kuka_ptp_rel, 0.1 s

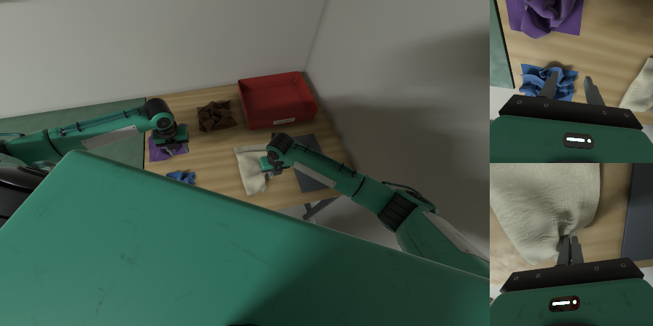R joints 45 14 -81 89 46 -85 43, 474 20 39, 0 1 -100, 49 -87 -1, 3. L joints 12 66 -37 118 58 -83 70, 413 390 130, -1 1 -100, 49 -87 -1, 50. Torso joints 787. Base. Head 18 62. Camera 116 22 779, 44 14 -88, 31 -95 0

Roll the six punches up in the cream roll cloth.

R: PTP_REL {A1 -0.40, A2 -0.35, A3 -0.20, A4 -0.99, A5 -0.40, A6 0.72, A7 -0.28}
R: GRIP(6.5)
